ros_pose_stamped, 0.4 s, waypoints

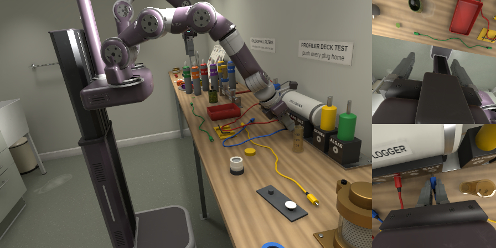R 630 -314 908, 54 0 -84, -1 -100 0, 14. L 363 200 1169, 0 0 -100, 0 -100 0, 94. Base. Camera 187 -1103 1293, 7 93 -36, 98 -13 -13
right_pose: {position: {x: 0.6303, y: -0.3141, z: 0.9076}, orientation: {x: -0.960, y: 0.003, z: -0.282, w: 0.000}}
right_gripper: {position: 0.0144}
left_pose: {position: {x: 0.3625, y: 0.2003, z: 1.1692}, orientation: {x: -1.000, y: 0.000, z: 0.001, w: 0.000}}
left_gripper: {position: 0.0940}
base: {forward: 0.0000, left: 0.0000, turn_left: 0.000}

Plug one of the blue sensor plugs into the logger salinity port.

right_pose: {position: {x: 0.6430, y: -0.3149, z: 0.9078}, orientation: {x: -0.959, y: 0.003, z: -0.282, w: 0.000}}
right_gripper: {position: 0.0004}
left_pose: {position: {x: 0.3625, y: 0.2005, z: 1.1692}, orientation: {x: -1.000, y: 0.000, z: 0.000, w: 0.000}}
base: {forward: 0.0005, left: -0.0001, turn_left: 0.001}
